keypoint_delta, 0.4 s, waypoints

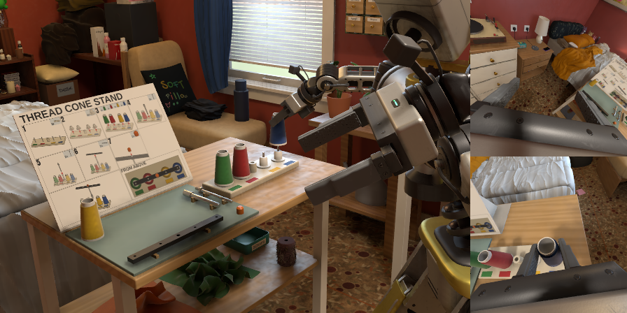R 109 464 1564, -62 67 42, 56 0 83, 39. L 80 224 576, -88 46 10, 5 -12 99, 110. Base. Camera 1407, -1 34 94, 100 4 0

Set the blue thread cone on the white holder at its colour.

R500515499507501510496501493 B500500500
